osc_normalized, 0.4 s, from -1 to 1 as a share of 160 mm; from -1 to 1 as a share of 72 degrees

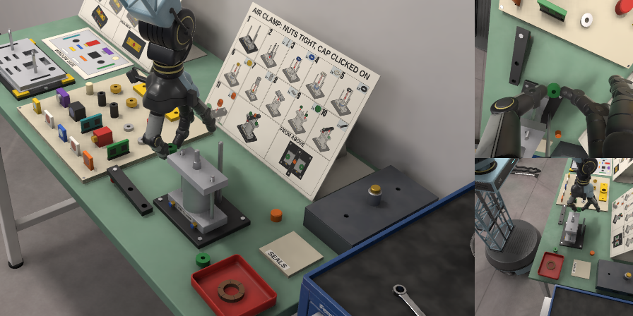R 643 -65 100, 1 0 -100, 94 33 1, 22, tips 0 -24 175, 30 106 171, 0 21 177, -30 106 171. Base. Camera -7 -1116 981, 50 63 -60, 80 -60 4

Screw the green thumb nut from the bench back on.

[-0.062, -0.228, 0.438, -0.001, 0.002, 0.456, 0.91, 0.000, 0.000, 0.000, 0.000, -0.049, 0.023, 0.000, 0.000, 0.000, 0.000, -0.025, 0.015, 0.000, 0.000, 0.000]
